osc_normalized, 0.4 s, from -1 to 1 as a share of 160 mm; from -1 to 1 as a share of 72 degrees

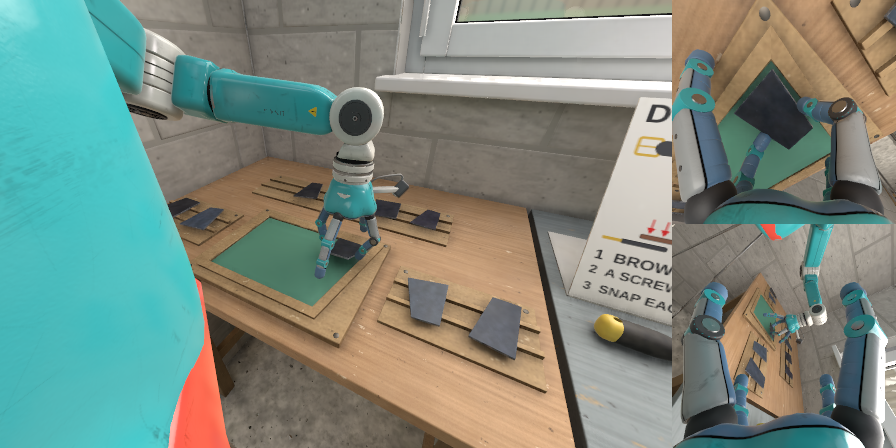R 335 -90 206, -35 93 -7, 89 36 27, 126, tips 0 -73 123, 72 0 123, 0 72 123, -72 0 123. L 341 336 30, -11 -4 -99, 42 -91 -1, 43, tips 0 26 123, 81 0 118, 0 -30 123, -81 0 118. Base. Head 54 34. Camera 128 71 314, 49 67 -57, 81 -59 0

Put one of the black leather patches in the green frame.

[0.000, 0.000, 0.000, 0.000, 0.000, 0.000, -1.00, 0.000, 0.000, 0.000, 0.000, 0.000, 0.000, 0.000, 0.000, 0.000, 0.000, 0.000, 0.000, 0.002, 0.008, -0.001, 0.000, 0.000, 0.000, 0.56, 0.000, 0.000, 0.000, 0.000, 0.000, 0.000, 0.000, 0.000, 0.000, 0.000, 0.000, 0.000, 0.000, 0.000, 0.000, 0.000, 0.000]
